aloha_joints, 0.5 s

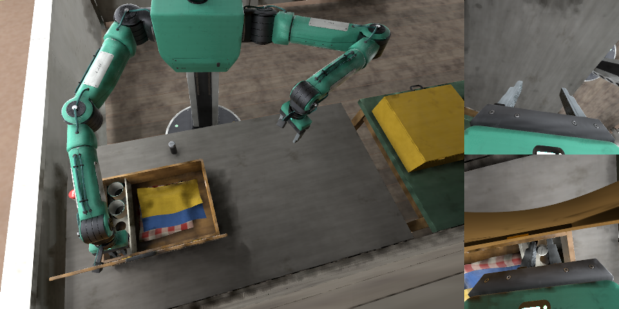R joints 82 23 -92 38 88 -69 6, 845 -304 81, 20 3 -98, 17 -99 0, 22. L joints 112 68 -107 123 99 -89 -6, 465 327 245, -1 0 -100, -87 -49 1, 80. Torso joints 644. Base. Camera 990 28 1092, -45 8 -89, 7 100 6
[1.957, 1.187, -1.869, 2.152, 1.725, -1.546, -0.112, 0.72, 1.424, 0.400, -1.607, 0.660, 1.538, -1.204, 0.103, 0.20, 0.644, 0.000, 0.000, 0.000]

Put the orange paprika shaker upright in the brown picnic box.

[1.956, 1.186, -1.869, 2.150, 1.725, -1.545, -0.113, 0.72, 1.413, 0.393, -1.603, 0.647, 1.535, -1.195, 0.095, 0.15, 0.644, 0.000, 0.000, 0.000]
